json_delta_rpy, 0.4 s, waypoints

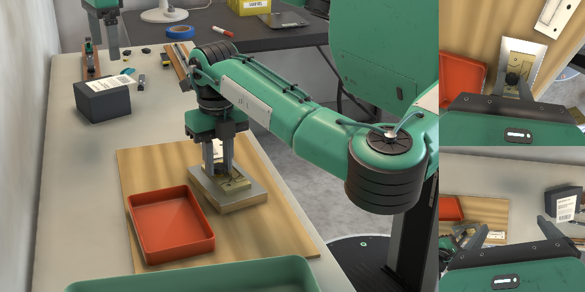R 631 -288 247, 0 0 -100, 0 -100 0, 110. L 520 -5 64, 0 1 -100, -100 2 0, 28. Camera 940 818 604, -40 -78 -47, -88 47 -3

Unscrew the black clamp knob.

{"right": {"position": {"x": 0.1, "y": 0.2, "z": 0.0}, "rotation": {"roll": -0.1, "pitch": -0.1, "yaw": 0.0}}, "left": {"position": {"x": 0.1, "y": 0.4, "z": 0.0}, "rotation": {"roll": 0.0, "pitch": -0.4, "yaw": 0.0}, "grip": 0.39}}
